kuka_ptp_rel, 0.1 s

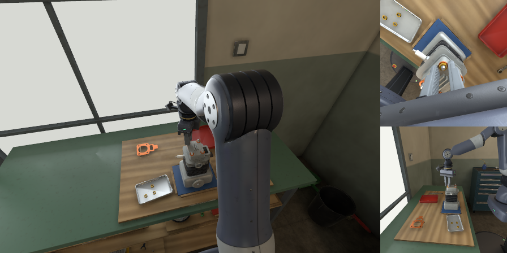R joints -2 31 79 0 70 121, 528 16 236, -1 0 -100, 87 -49 0, 19. Torso joints 543. Base. Camera 23 133 757, 73 -18 -65, -24 -97 0

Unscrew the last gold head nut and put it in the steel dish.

PTP_REL {A1 -0.01, A2 0.19, A3 -0.23, A4 0.11, A5 0.15, A6 0.32}
